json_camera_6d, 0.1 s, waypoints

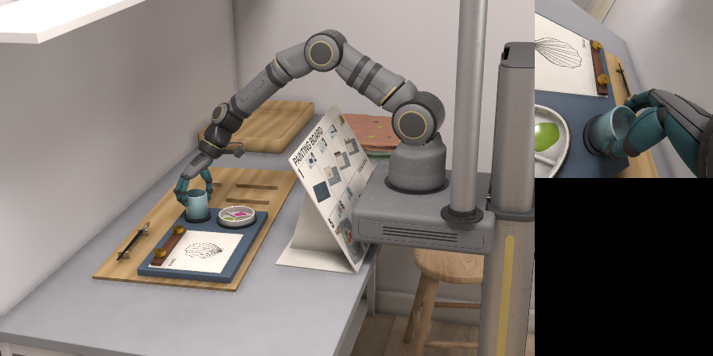R -178 52 1985, 4 92 38, -87 22 -44, 50, tips 13 8 104, 20 71 105, 6 71 105. Base. Camera 885, -4 -92 -38
{"arm": {"position": [-0.178, 0.052, 1.985], "rotation": [0.492, 0.314, -0.812, -0.870, 0.220, -0.442], "gripper": 0.050, "thumb": [0.013, 0.008, 0.104], "index": [0.020, 0.071, 0.105], "middle": [0.006, 0.071, 0.105]}, "base": [0.000, 0.000, 0.000]}

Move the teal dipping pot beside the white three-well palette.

{"arm": {"position": [-0.178, 0.058, 1.988], "rotation": [0.488, 0.316, -0.814, -0.872, 0.223, -0.436], "gripper": 0.036, "thumb": [0.013, 0.015, 0.104], "index": [0.020, 0.067, 0.105], "middle": [0.006, 0.067, 0.105]}, "base": [0.000, 0.001, 0.000]}
